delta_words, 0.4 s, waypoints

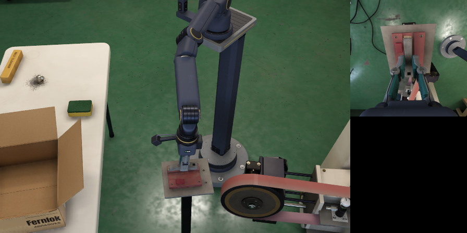R 16 1064 792, -7 100 -1, -10 0 99, 15. Camera 1960, -1 73 69, 100 1 0

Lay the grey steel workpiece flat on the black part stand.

R right 13 down 32 away 3 tipaway 0 close 14
